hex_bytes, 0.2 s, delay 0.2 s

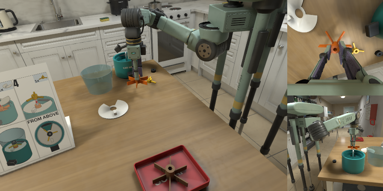R -58 383 738, -1 100 0, 7 0 100, 22. Base. Camera 481, -4 56 83, 100 7 0

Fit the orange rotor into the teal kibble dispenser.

8BF9BA6D180C80F84EE51800800800
